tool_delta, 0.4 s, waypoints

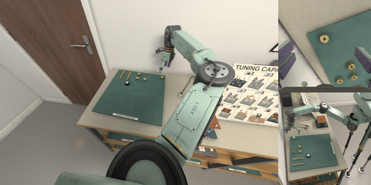R 187 404 599, -1 100 0, -55 -1 -83, 116. Base. Camera 496, 0 74 67, 100 0 0

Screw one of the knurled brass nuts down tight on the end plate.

R500500510500500500460 B500500500
